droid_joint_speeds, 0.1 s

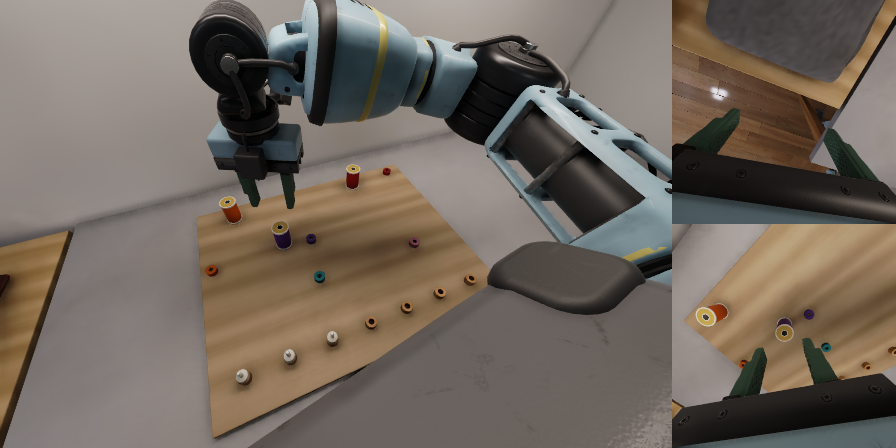R joints 126 26 -81 97 -85 100 -75, 514 -96 133, 0 0 -100, -56 -83 0, 48. L joints 64 109 -20 115 -70 94 -163, 352 507 181, 0 0 -100, 0 -100 0, 110. Torso joints 327. Base. Head -30 50. Camera 206 -38 423, 56 -32 -77, -50 -87 0

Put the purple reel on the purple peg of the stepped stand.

[-0.23, 0.04, -0.12, 0.08, -0.23, -0.19, 0.00, 0.56, 0.00, 0.00, -0.01, -0.01, 0.00, 0.00, -0.01, 0.00, 0.000, 0.000, 0.000, 0.00, 0.00, 0.00]
